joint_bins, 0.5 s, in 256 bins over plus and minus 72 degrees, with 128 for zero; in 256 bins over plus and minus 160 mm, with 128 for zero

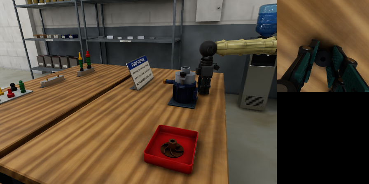R joints 141 75 42 109 -79 -89 -2, 630 -529 23, 1 -1 -100, -50 86 -1, 26. Torso joints 425. Camera 491 471 390, 46 -81 -36, -88 -48 -3

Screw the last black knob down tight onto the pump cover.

130 124 136 124 134 119 79 35 128
